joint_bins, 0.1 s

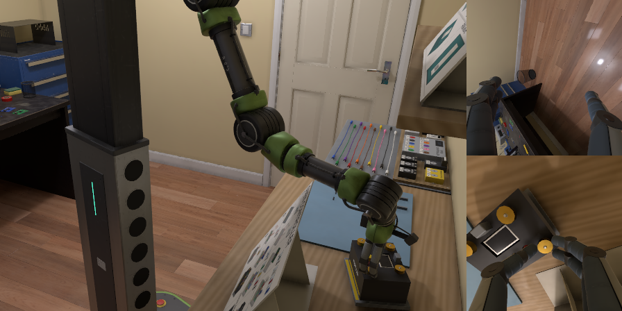R joints 93 23 64 39 -93 81, 125 -736 954, -1 0 -100, -99 -11 1, 22, tips 0 -19 145, 12 20 146, -12 19 146. L joints 81 -1 88 0 -83 -46, 216 647 918, 54 41 -74, -62 -40 -67, 126, tips 0 75 145, 12 -74 147, -12 -74 147. Torso joints 822. Base. Camera -751 -1027 1620, 69 59 -41, 66 -75 3

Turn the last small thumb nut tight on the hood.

125 137 114 114 113 92 52 128 128 128 128 128 128 128 128 128 128 128 128 128 128 128 255 128 128 128 128 128 128 128 128 128 128 128 128 128
